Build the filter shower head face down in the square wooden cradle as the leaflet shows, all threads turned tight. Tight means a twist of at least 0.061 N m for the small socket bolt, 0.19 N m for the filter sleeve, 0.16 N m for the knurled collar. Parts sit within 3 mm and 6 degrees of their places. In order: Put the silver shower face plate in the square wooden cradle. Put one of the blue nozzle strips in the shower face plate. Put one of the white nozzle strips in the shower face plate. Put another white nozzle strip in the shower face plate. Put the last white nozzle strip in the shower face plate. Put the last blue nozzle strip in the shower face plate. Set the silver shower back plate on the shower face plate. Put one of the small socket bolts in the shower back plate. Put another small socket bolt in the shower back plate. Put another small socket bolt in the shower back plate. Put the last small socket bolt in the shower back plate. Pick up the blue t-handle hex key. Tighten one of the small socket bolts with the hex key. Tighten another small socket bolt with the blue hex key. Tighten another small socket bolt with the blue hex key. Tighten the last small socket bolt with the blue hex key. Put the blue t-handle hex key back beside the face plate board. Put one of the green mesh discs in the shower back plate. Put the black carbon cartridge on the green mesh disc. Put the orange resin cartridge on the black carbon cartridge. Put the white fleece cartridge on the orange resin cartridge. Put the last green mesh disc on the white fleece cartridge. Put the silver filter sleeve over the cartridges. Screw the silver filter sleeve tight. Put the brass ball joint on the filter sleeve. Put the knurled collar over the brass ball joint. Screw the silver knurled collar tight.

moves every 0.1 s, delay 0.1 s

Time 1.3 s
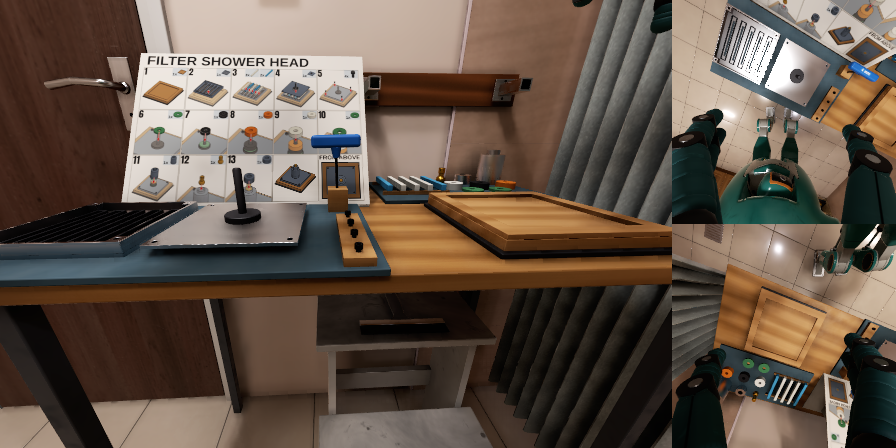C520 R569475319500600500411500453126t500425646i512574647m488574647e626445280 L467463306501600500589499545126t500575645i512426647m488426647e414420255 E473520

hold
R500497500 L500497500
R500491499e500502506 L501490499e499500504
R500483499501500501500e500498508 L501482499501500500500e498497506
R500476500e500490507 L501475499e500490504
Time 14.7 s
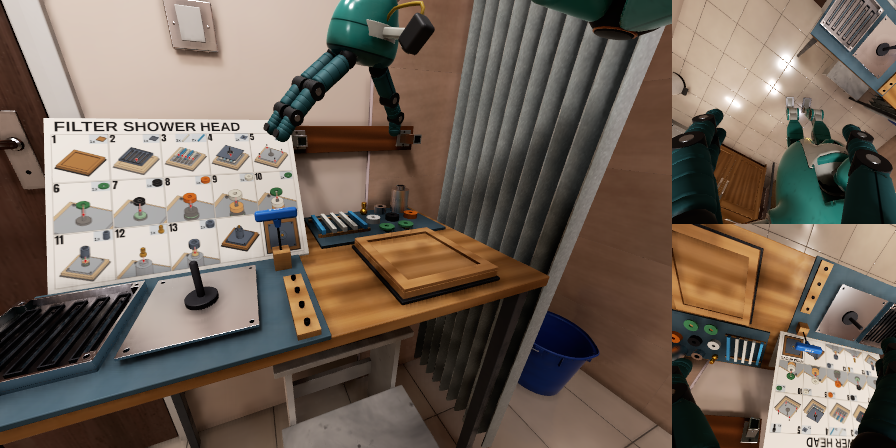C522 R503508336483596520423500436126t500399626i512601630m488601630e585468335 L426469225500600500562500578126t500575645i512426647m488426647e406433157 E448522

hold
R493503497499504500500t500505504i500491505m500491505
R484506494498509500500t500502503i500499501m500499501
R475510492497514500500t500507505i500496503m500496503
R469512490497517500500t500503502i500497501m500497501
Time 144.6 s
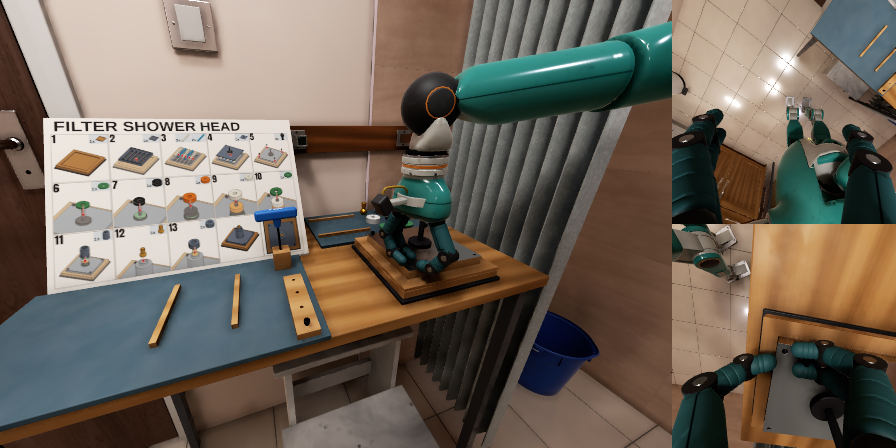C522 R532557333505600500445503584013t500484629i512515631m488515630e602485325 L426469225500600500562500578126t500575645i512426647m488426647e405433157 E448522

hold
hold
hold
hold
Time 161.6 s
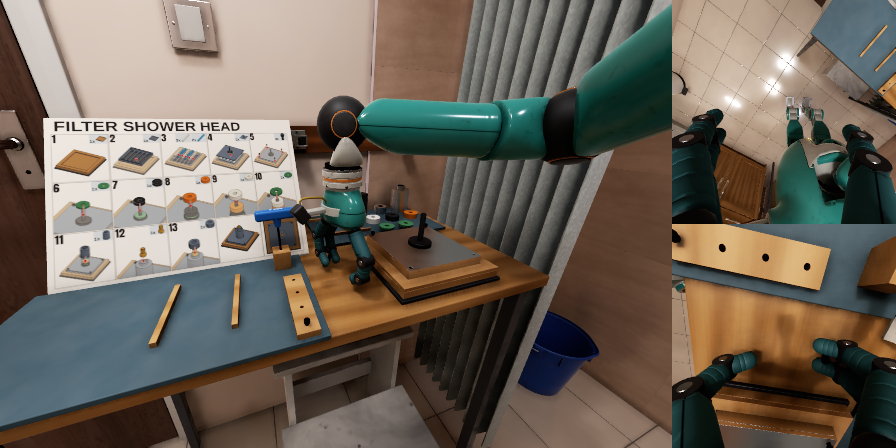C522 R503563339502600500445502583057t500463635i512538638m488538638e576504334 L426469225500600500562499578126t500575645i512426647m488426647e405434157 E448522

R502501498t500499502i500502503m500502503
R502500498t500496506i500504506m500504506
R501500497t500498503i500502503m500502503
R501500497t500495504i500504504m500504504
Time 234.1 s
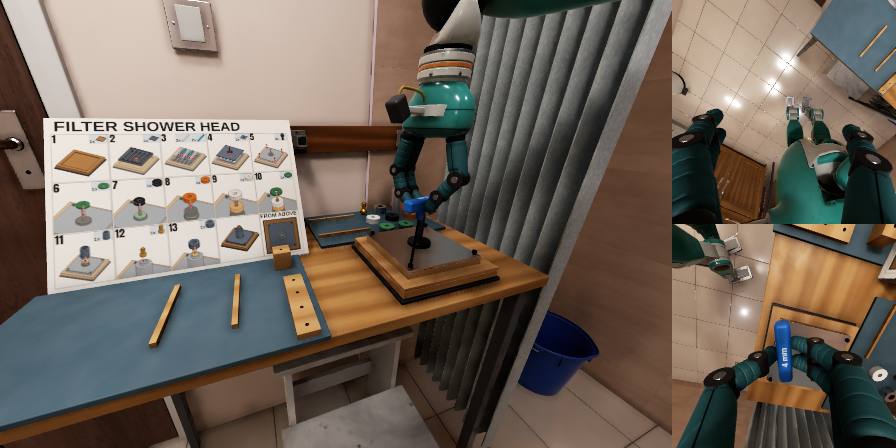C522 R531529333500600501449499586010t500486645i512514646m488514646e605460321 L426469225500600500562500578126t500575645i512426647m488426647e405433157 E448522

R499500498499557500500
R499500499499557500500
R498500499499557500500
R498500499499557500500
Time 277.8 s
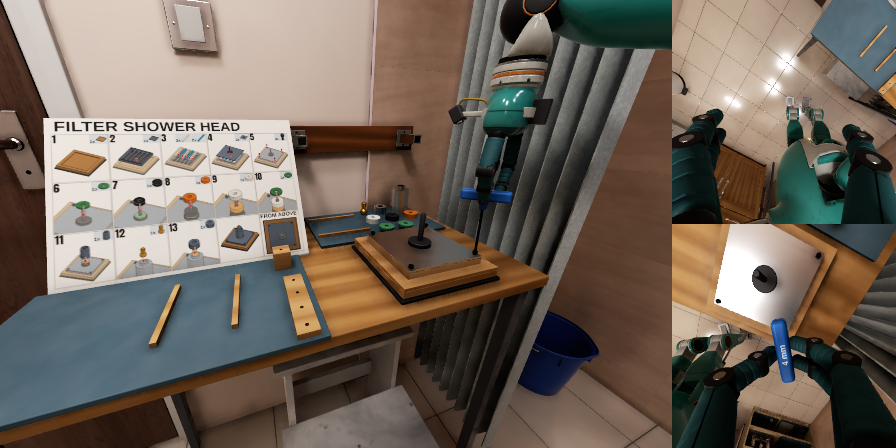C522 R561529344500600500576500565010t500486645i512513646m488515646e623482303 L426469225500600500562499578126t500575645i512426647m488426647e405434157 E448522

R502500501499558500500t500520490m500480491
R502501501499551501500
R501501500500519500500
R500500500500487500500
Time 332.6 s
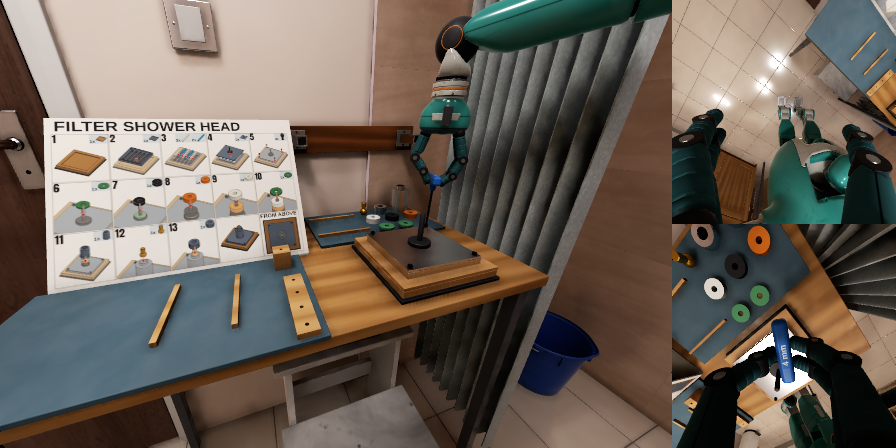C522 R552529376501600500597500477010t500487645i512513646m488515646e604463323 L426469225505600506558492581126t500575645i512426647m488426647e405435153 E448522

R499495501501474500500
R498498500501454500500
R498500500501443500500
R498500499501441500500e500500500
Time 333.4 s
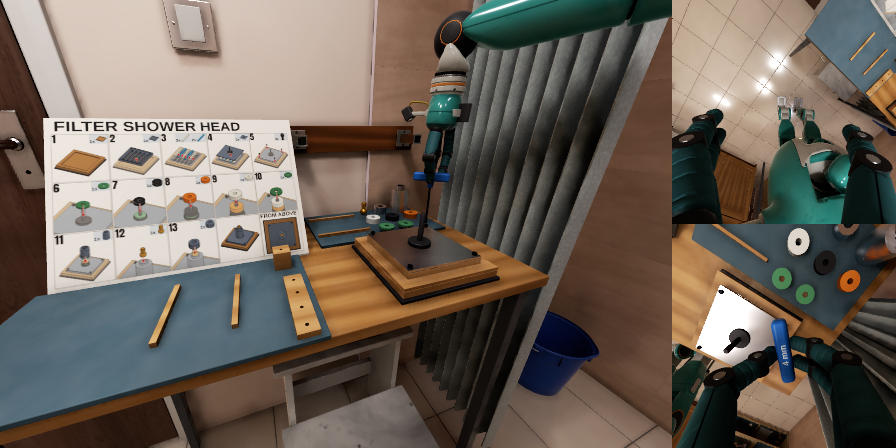C522 R550527376500600501549500587010t500486645i512513646m488515646e604465323 L426469225504600506558492581126t500575645i512426647m488426647e406435153 E448522

R499500498502441500500
R500500497502441500500e502502499
R501501497501441500500
R501499498501441500500
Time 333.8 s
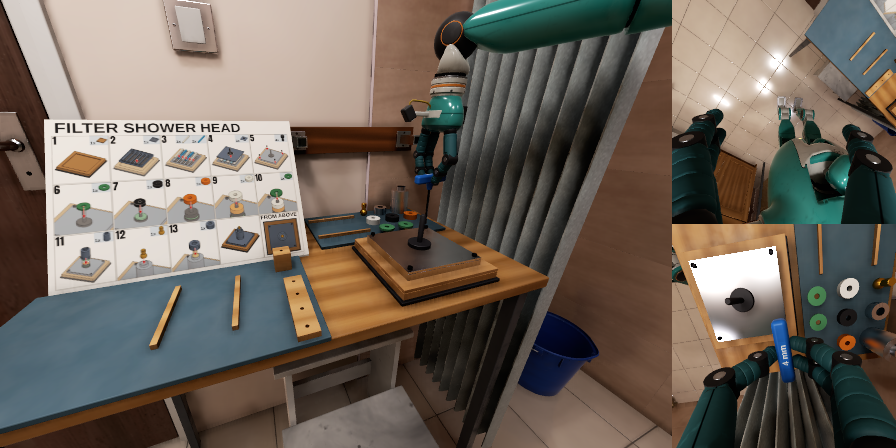C522 R550528375499600501465499594010t500486645i512513646m488515646e605467322 L426470225505600506558492581126t500575645i512426647m488426647e406435153 E448522

R502500498501441500500e501502499
R502500498501441500500
R502500499501441500500
R501498500502441500500
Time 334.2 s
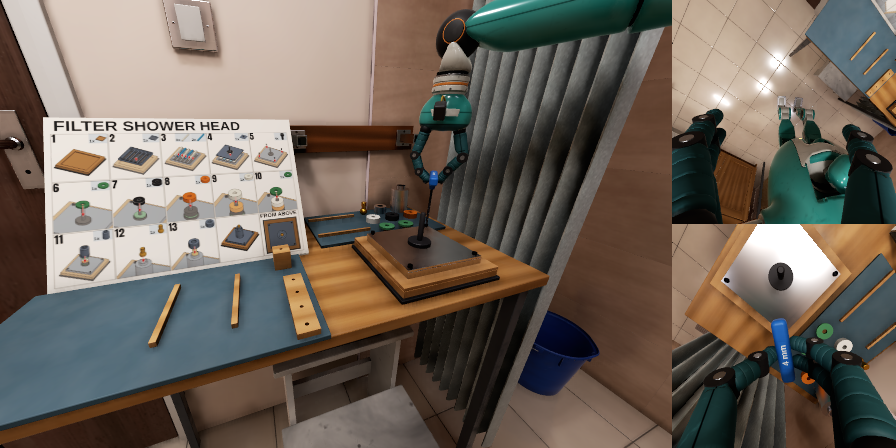C522 R551527374500600500406500533010t500486645i512513646m488515646e605467322 L426469225505600506558492581126t500575645i512426647m488426647e405435153 E448522

R503500500502441499500e501502500
R503500500501441500500
R502500501501442500500
R502501501501442499500e500502500
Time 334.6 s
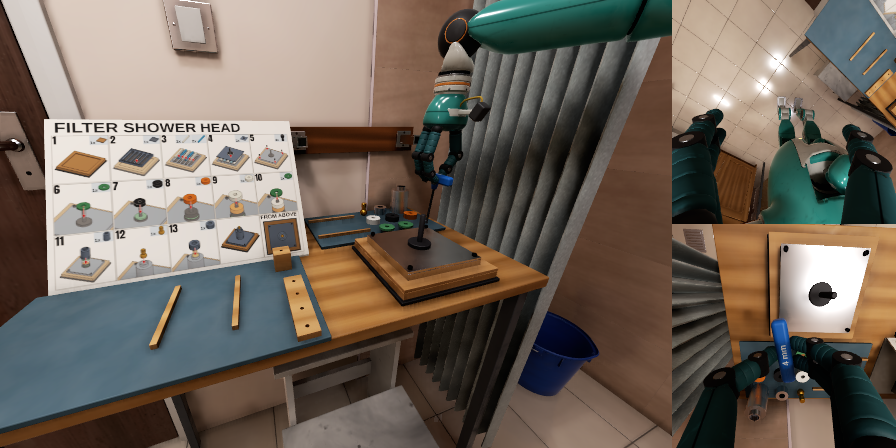C522 R552528374499600500414500449010t500486645i512513646m488515646e606470322 L426469225504600507559492581126t500575645i512426647m488426647e406435153 E448522

R501499502502441500500
R501499502502441500500e500500500
R501500502501441500500
R501500503501445500500
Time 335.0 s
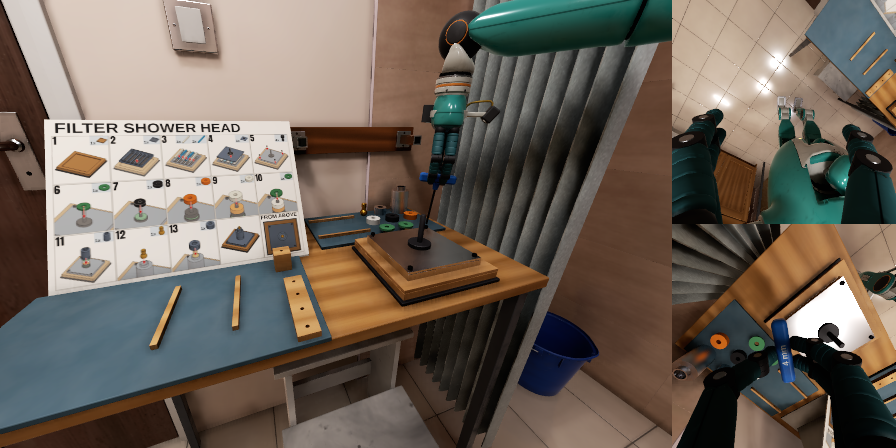C522 R552528374500600500483500401010t500486645i512513646m488515646e606471322 L426470225505600506558492581126t500575645i512426647m488426647e406435153 E448522

R500501502501465500500
R500502501501487500500
R500502500
Ri500486494
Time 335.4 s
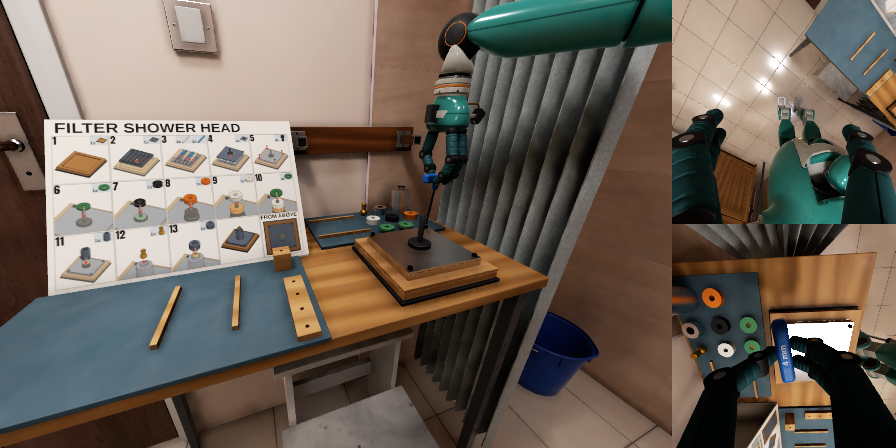C522 R553528375500600500535500406010t500486645i512513646m488515646e606472322 L426470225505600506558492581126t500575645i512426647m488426647e406435153 E448522

hold
hold
R500500499
hold
R500501499
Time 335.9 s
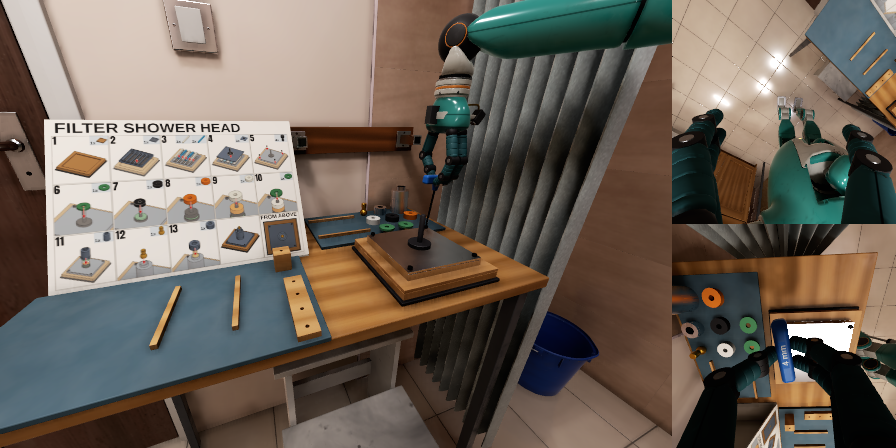C522 R553529375500600500535500406010t500486645i512513646m488515646e606472322 L426470225505600506558492581126t500575645i512426647m488426647e406435153 E448522

R500502500
R500503500
R500503500
hold
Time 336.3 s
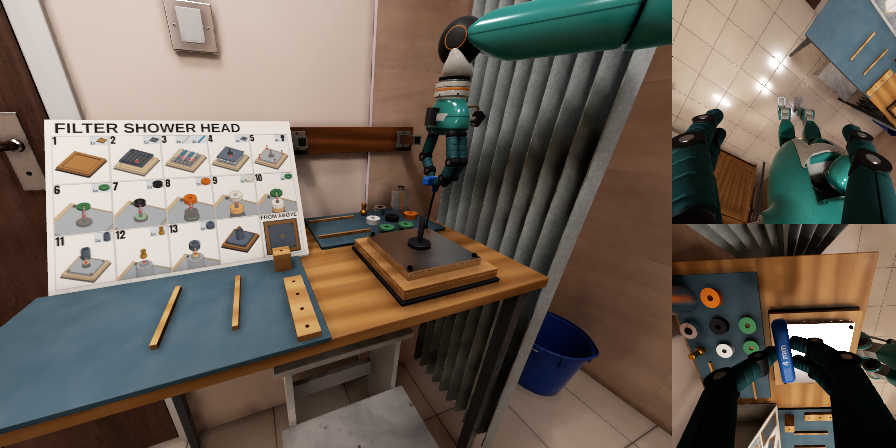C522 R553529375500600500535500406010t500486645i512513646m488515646e606472322 L426470225505600506558492581126t500575645i512426647m488426647e406435153 E448522

hold
hold
R500501499499523500500e499494500
R500501498499546500500
R499501497499556499500
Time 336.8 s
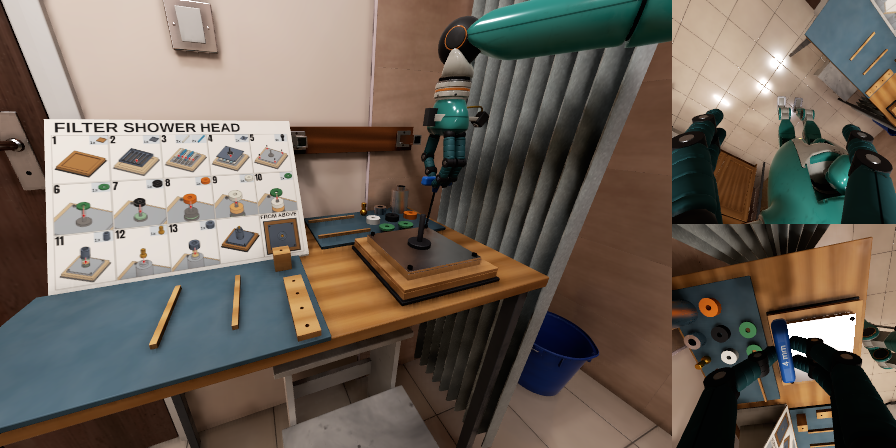C522 R553529375500600500514500401010t500486645i512513646m488515646e606471322 L426469225505600506558492581126t500575645i512426647m488426647e406435153 E448522

R499501498499558500500
R498501499498557500500
R498501499498557500500e498495501
R498501499499557499500
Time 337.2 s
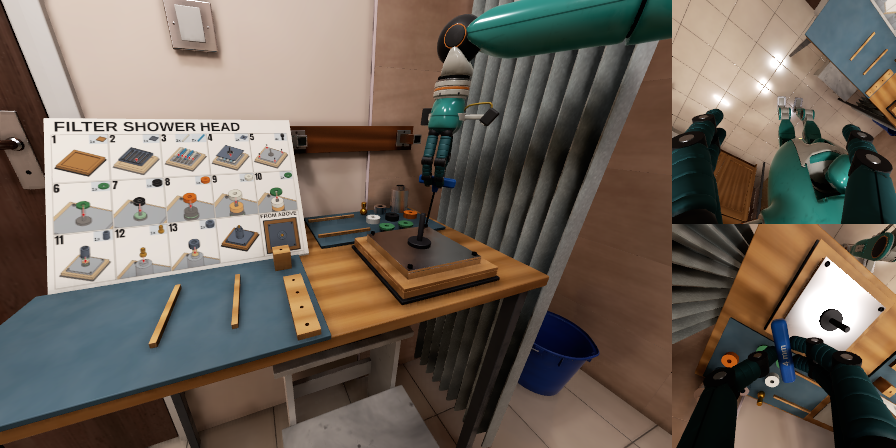C522 R552529374500600500435500424010t500486645i512513646m488515646e606470322 L426469225504600506558492581126t500575645i512426647m488426647e406435153 E448522

R497501499499557499500
R497501500499557500500
R498501501499557500500e498495501
R498501501499557500500
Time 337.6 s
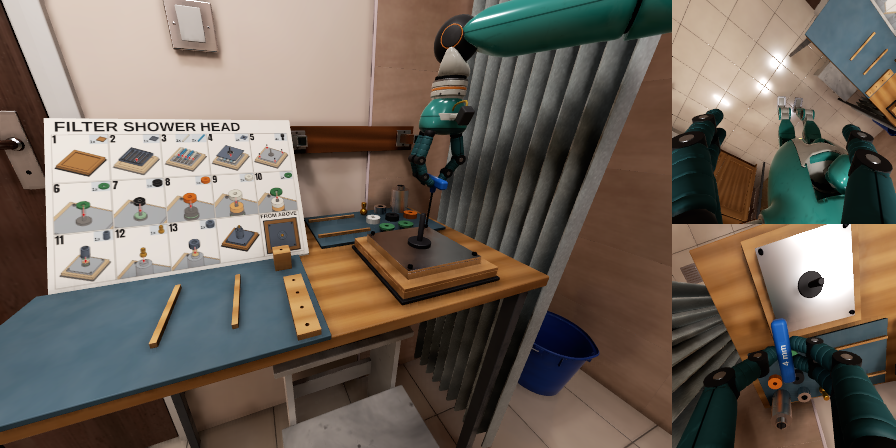C522 R551529374501600500400501498010t500486645i512513646m488515646e605469322 L426469225505600506558492581126t500575645i512426647m488426647e406435153 E448522

R498501502499557500500
R499500502499557500500e498496501
R499500502498557500500
R499501503499557500500
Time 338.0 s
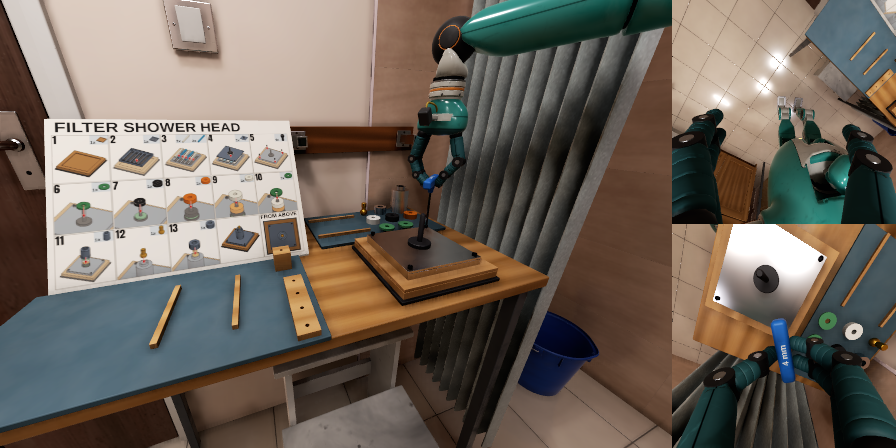C522 R550529374501600499432501573010t500486645i512513646m488515646e604467323 L426469225505600506558492581126t500575645i512426647m488426647e406435153 E448522

R500501503499558500500e499496500
R501500502499557500500
R501500502499557500500
R501501502499557500500
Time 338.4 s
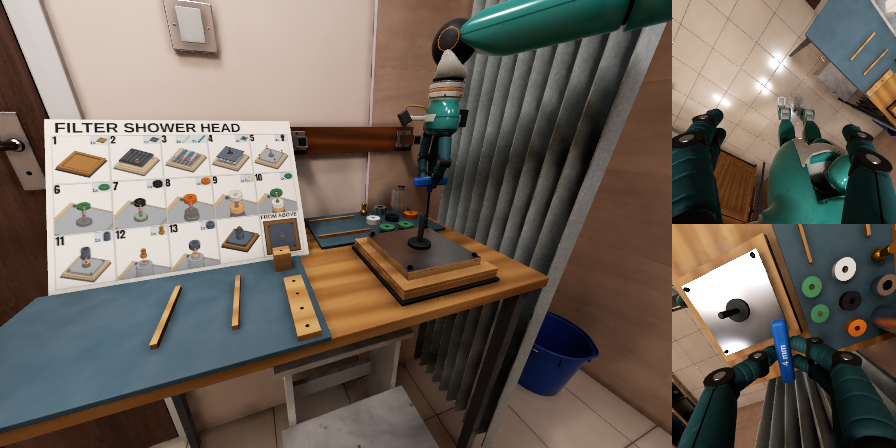C522 R550530375500600499510501600010t500486645i512513646m488515646e603465323 L426470225505600506558492581126t500575645i512426647m488426647e406435153 E448522

R502501502499557500500e500496499
R503500502499557500500
R502500501499557500500
R502500501499557500500
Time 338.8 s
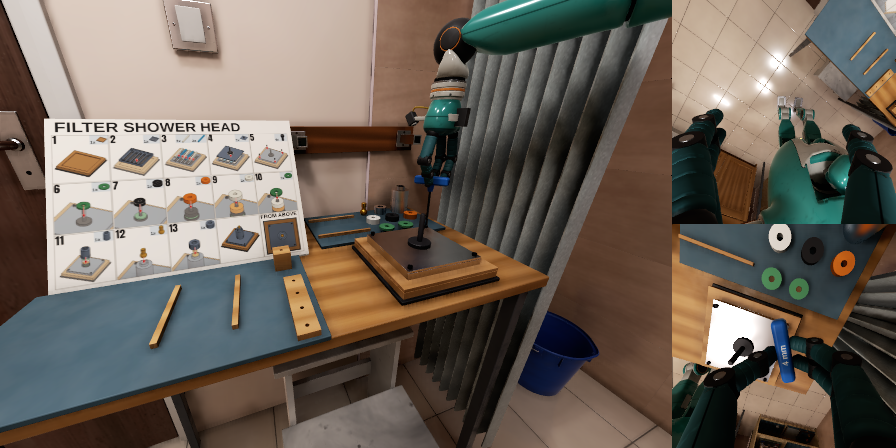C522 R551529376500600500581501559010t500486645i512513646m488515646e603464323 L426469225505600506558492581126t500575645i512426647m488426647e406435153 E448522

R503500500499557499500
R503500499499557499500e501496498
R502500499499551500500
R500500500500519500500
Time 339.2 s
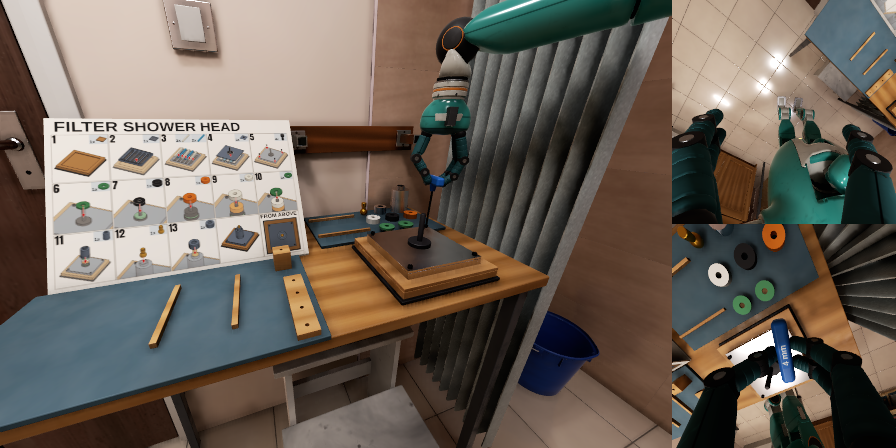C522 R552529376500600500598500480010t500486645i512513646m488515646e604463322 L426469225505600506558492581126t500575645i512426647m488426647e406435153 E448522

R499500501501487500500
R499497501500482500500
R500494500500489500500
R499495500501475500500
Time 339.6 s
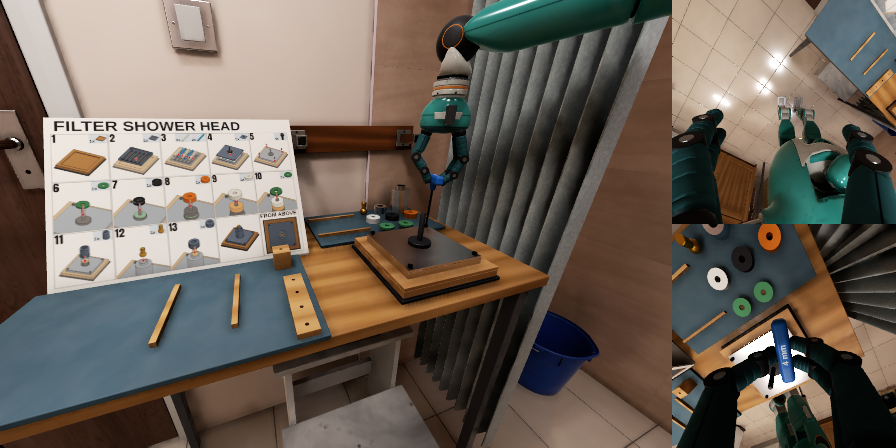C522 R552528376500600500599500485010t500486645i512513646m488515646e604463322 L426469225504600506558492581126t500575645i512426647m488426647e405435153 E448522

R498498500501454500500
R497500500501443500500e498500502
R497500500501441500500
R498500499501441501500
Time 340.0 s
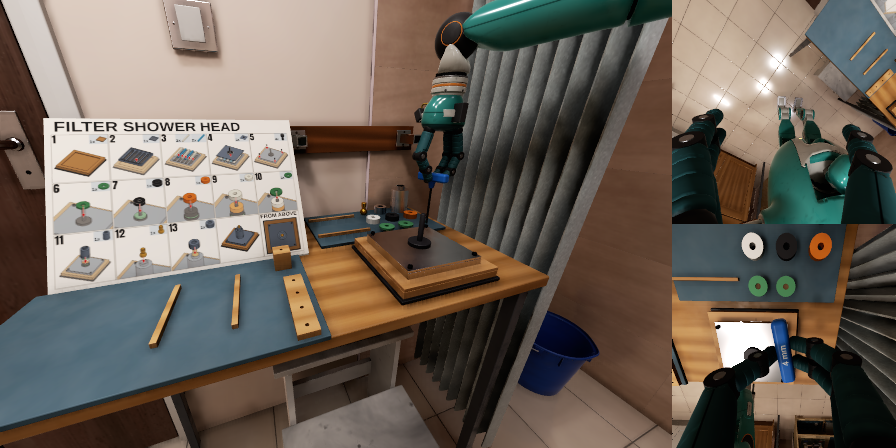C522 R551528376500600500587500550010t500486645i512513646m488515646e604465323 L426469225504600506558492581126t500575645i512426647m488426647e406435153 E448522

R498501499501441500500e498499501
R498500498501441500500m500482493
R498499498501441500500
R499499498501441501500
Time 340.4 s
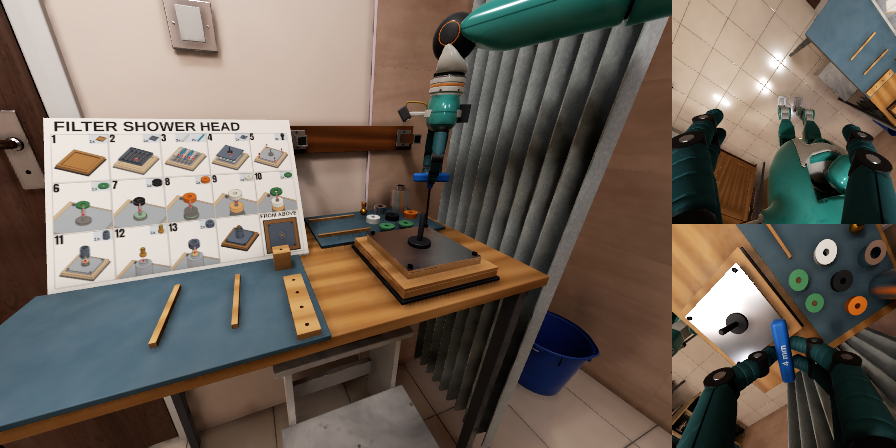C522 R550527375500600499518501598010t500486645i512513646m488515646e603464323 L426469225505600506558492581126t500575645i512426647m488426647e406435153 E448522

R500500497501441500500e501503500
R500500497501441500500
R501500497501441500500e501500499
R501500498501441500500
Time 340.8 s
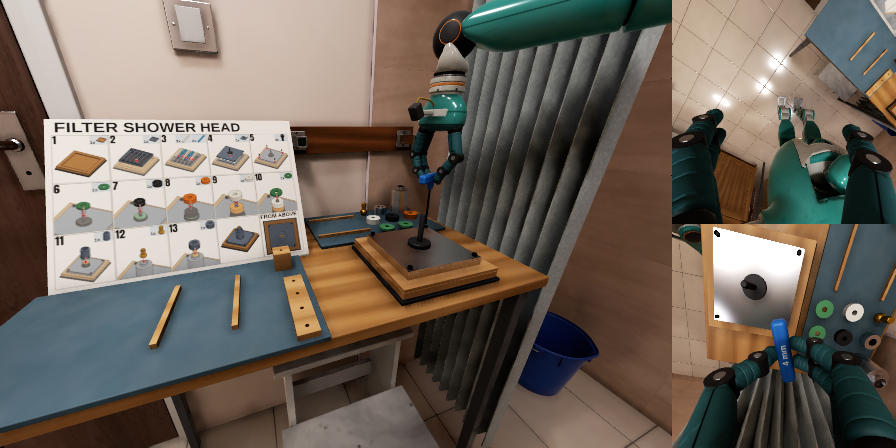C522 R550528374500600499436501577010t500486645i512513646m488515646e604466323 L426469225504600506558492581126t500575645i512426647m488426647e406435153 E448522

R501499498501441500500
R502499499501441501500
R503500499501441500500
R503500499501441500500e502502499
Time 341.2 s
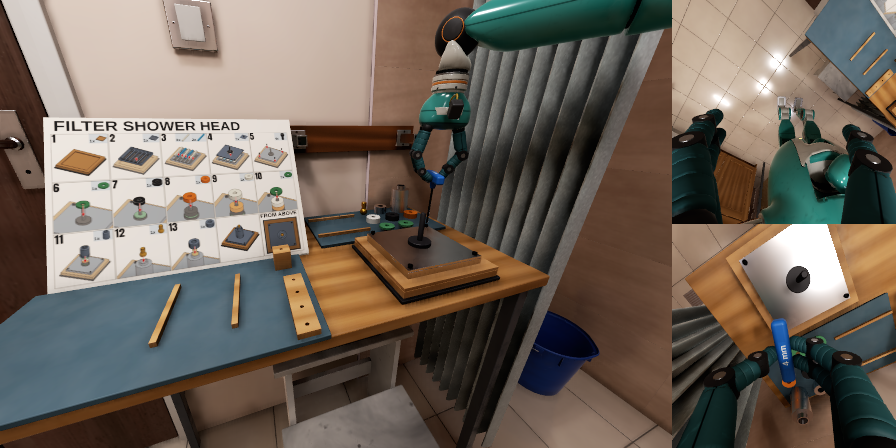C522 R551527374500600499400500500010t500486645i512513646m488515646e605468322 L426469225504600506558492581126t500575645i512426647m488426647e405435153 E448522

R502500500501441500500
R503500500501442500500
R503500501501441500500
R502499502501441500500e501501499
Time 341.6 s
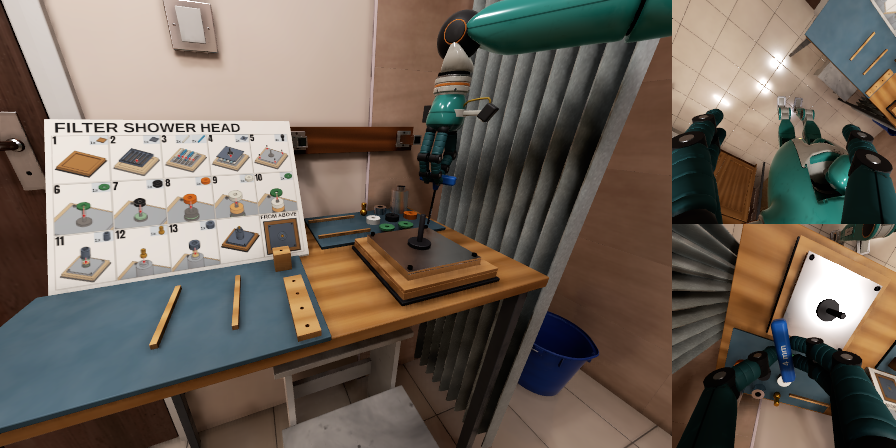C522 R552528373501600500435500424010t500486645i512513646m488515646e606470322 L426470225505600506558492581126t500575645i512426647m488426647e406435153 E448522

R501500502501441500500
R501500502501441500500
R500500503501445501500
R501501502501466500500e500500500
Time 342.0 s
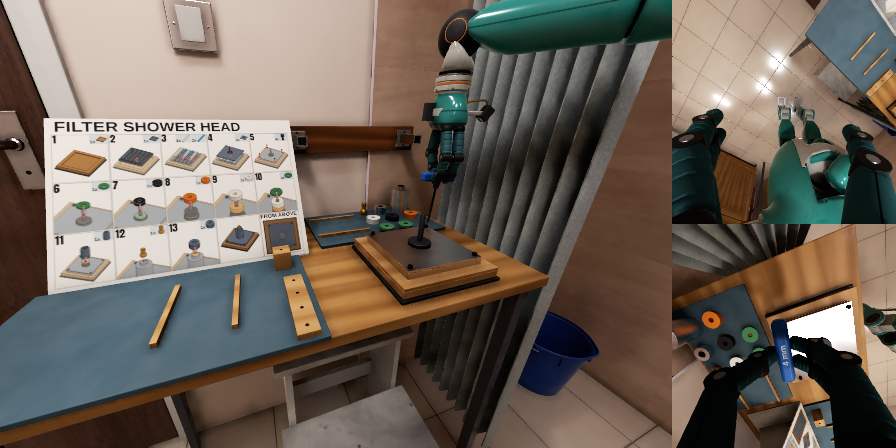C522 R553527374501600500517500401010t500486645i512513646m488515646e606471322 L426469225505600506558492581126t500575645i512426647m488426647e406435153 E448522

R500502501501488500500
R500502500500498500500
hold
hold
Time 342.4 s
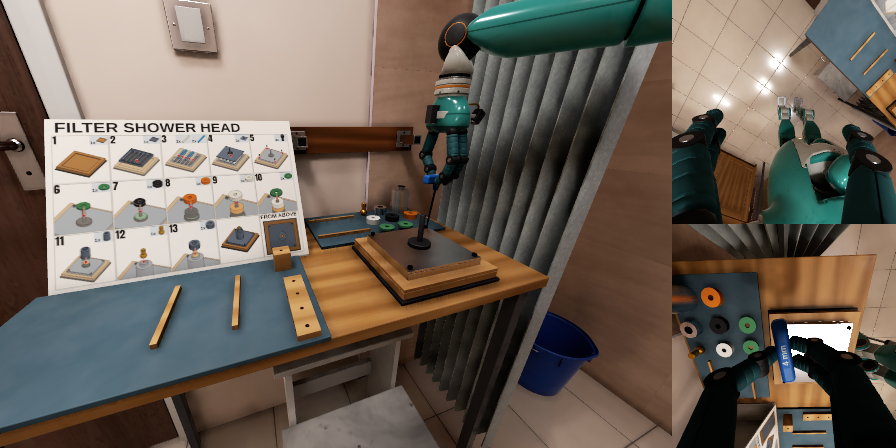C522 R553528375501600500536500407010t500486645i512513646m488515646e606471322 L426469225505600506558492581126t500575645i512426647m488426647e406435153 E448522

R499499499
R498499499
hold
R499501500
hold
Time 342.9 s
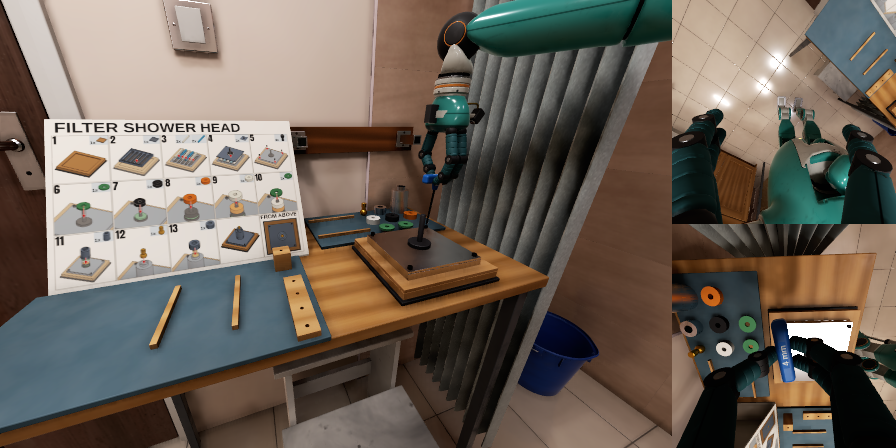C522 R552528375501600500536500407010t500486645i512513646m488515646e606471322 L426469225505600506558492581126t500575645i512426647m488426647e406435153 E448522

hold
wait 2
R501500501
R501501501
R500502500
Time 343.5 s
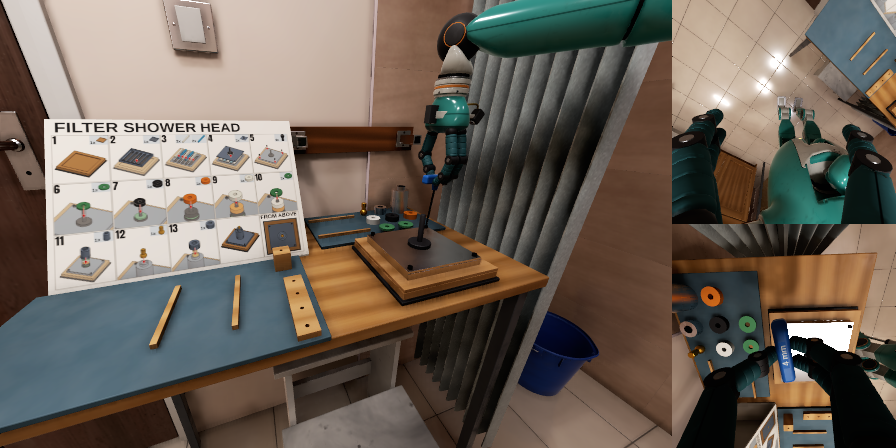C522 R552528375501600500536500407010t500486645i512513646m488515646e606471322 L426469225505600506558492581126t500575645i512426647m488426647e406435153 E448522

R500503500
R500504500
hold
hold
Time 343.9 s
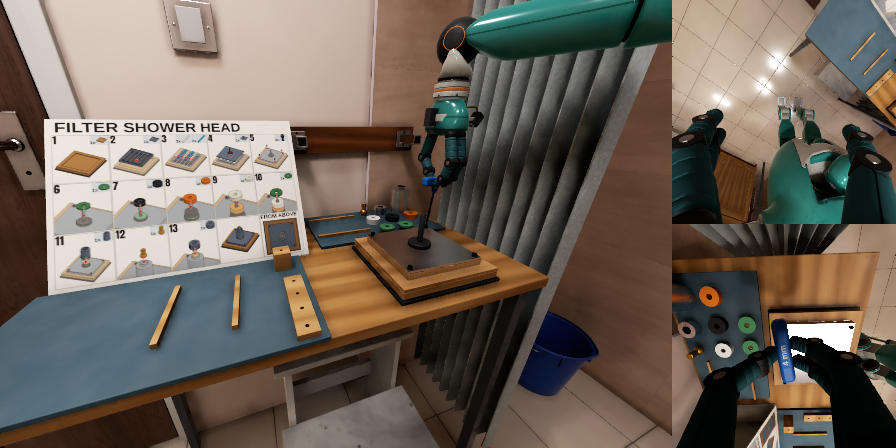C522 R552530375500600500536500407010t500486645i512513646m488515646e606471322 L426469225505600506558492581126t500575645i512426647m488426647e406435153 E448522

hold
hold
R500501499500523500500
R500501498499546500500e501498499
R500501498498556500500
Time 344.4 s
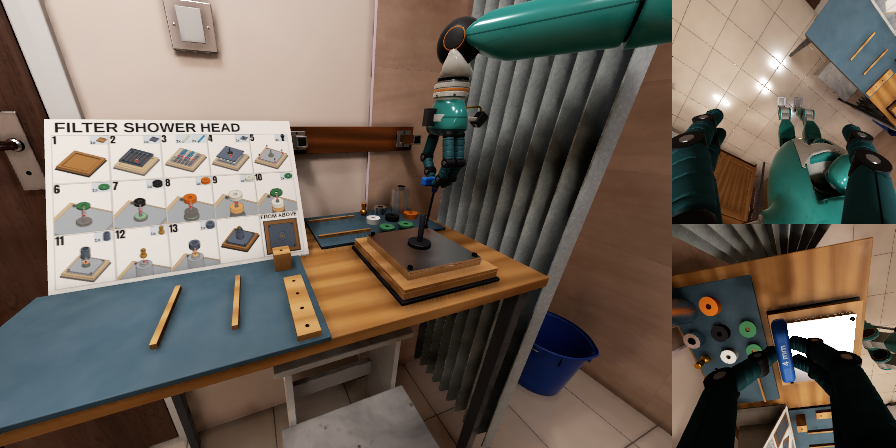C522 R552530375500600500514500401010t500486645i512513646m488515646e606472322 L426469225505600506558492581126t500575645i512426647m488426647e406435153 E448522

R499501498498557500500
R498501498499557500500
R498501498499557500500e500495499
R498501499499557500500
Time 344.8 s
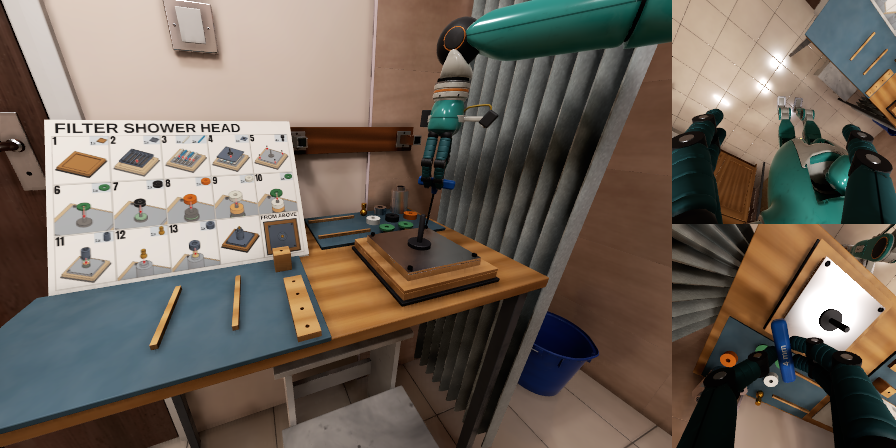C522 R552530374500600500436500423010t500487645i512513646m488515646e606471322 L426470225505600506558492581126t500575645i512426647m488426647e406435153 E448522

R498501499498557500500
R498501500498558500500
R498501501498557500500
R498501501499557500500e498494501
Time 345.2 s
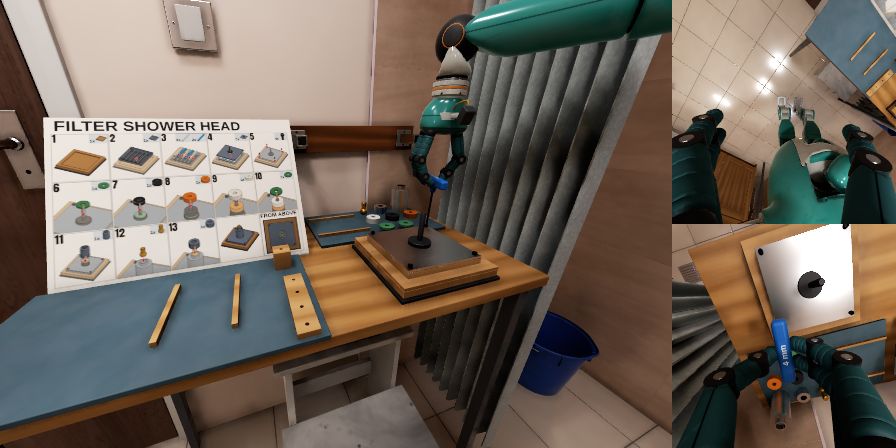C522 R551529374500600499400500498010t500487645i512513646m488515646e605469322 L426469225504600506558492581126t500575645i512426647m488426647e405435153 E448522

R498501501499557500500
R498501501499557500500
R499501502498557500500
R499501502498557501500
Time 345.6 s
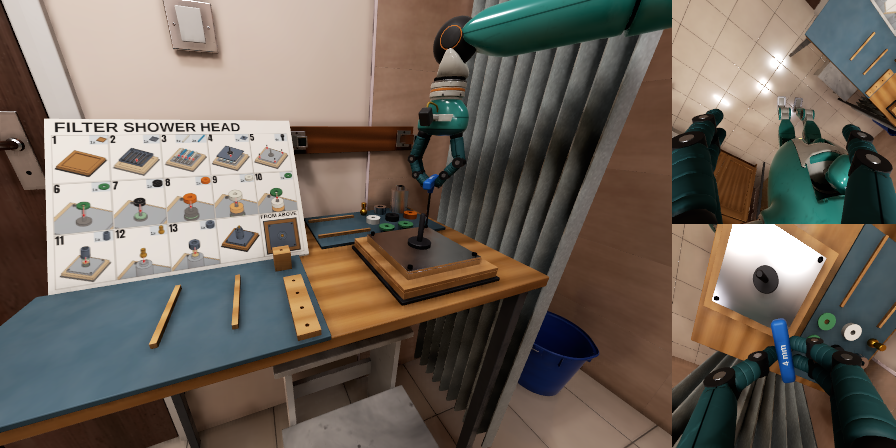C522 R550530374500600500432500573010t500486645i512513646m488515646e605467323 L426469225505600506558492581126t500575645i512426647m488426647e406435153 E448522

R499501502499557501500e499496500
R500501502499557500500
R501501503499558500500
R501501503499558500500
